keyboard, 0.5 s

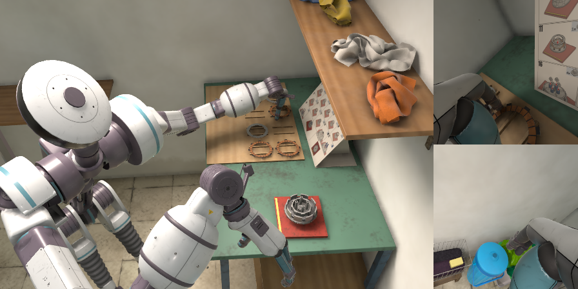R 84 893 507, 0 100 0, 75 0 -66, 119, tips 21 -14 152, 30 130 154, 6 130 155. L 278 1315 1609, 0 100 0, -35 0 -94, 69, tips 21 3 154, 21 -119 156, 8 -54 81. Base. Camera 1351, -3 69 72, 100 4 0

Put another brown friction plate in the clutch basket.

L> r27 s1 x14 middle 0 -2 -3
